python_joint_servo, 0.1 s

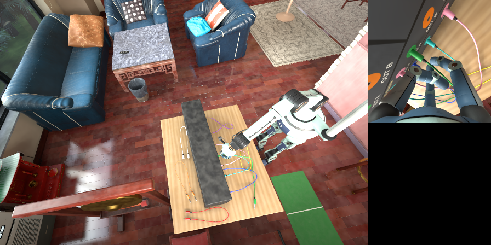R joints -14 45 68 -17 47 -153, 681 124 137, 31 -12 -94, -95 4 -32, 18, tips 0 28 102, 8 5 145, -11 8 148. Torso joints 304. Base. Camera 941 456 1254, -6 -51 -86, -96 27 -9
arm.servo_j([-0.247, 0.780, 1.181, -0.293, 0.818, -2.670])
arm.gripper.move(0.018)
arm.move_thumb(0.000, 0.028, 0.102)
arm.move_index(0.008, 0.005, 0.145)
arm.move_middle(-0.011, 0.008, 0.148)
torso.move(0.304)
base.move(0.000, 0.000, 0.000)

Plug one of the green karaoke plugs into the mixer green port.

arm.servo_j([-0.228, 0.889, 0.928, -0.125, 1.196, -2.829])
arm.gripper.move(0.024)
arm.move_index(0.017, 0.010, 0.148)
arm.move_middle(-0.012, 0.005, 0.148)
